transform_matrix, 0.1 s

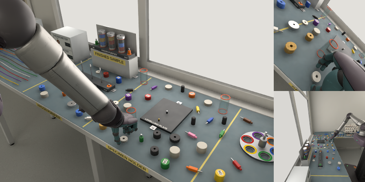R 467 -235 21, 0 0 -100, 91 41 0, 45, tips 15 17 124, 24 77 125, 6 77 125, -10 40 66, -21 39 60. Base. Camera 103 -806 665, 51 66 -55, 78 -63 -4
matrix: -0.413 0.911 -0.003 0.467 0.911 0.413 -0.003 -0.235 -0.002 -0.004 -1.000 0.021; gripper: 0.045; thumb: 0.015 0.017 0.124; index: 0.024 0.077 0.125; middle: 0.006 0.077 0.125; ring: -0.010 0.040 0.066; little: -0.021 0.039 0.060
base: 0.000 0.000 0.000

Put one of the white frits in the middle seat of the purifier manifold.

matrix: -0.413 0.911 -0.003 0.468 0.911 0.413 -0.003 -0.234 -0.002 -0.004 -1.000 0.015; ring: -0.011 0.040 0.066; little: -0.020 0.039 0.060
